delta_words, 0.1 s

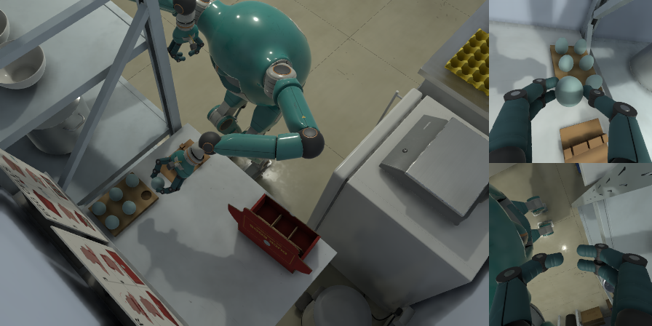R -168 1177 1018, -6 100 -5, -88 -8 -47, 18, tips 0 -18 130, 12 16 130, -12 17 130. L -237 1259 562, -74 61 -29, -50 -21 84, 35, tips 0 25 145, 12 -25 147, -12 -28 147. Base. Camera 1376, 3 89 45, 100 -4 0

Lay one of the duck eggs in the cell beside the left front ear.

R right 0 open 1t500500500i500500500m500500500 L right 59 up 5 away 4 tipaway 15 ccw 17 tipleft 3 close 15t500488496i500508498m500511498 B500500500
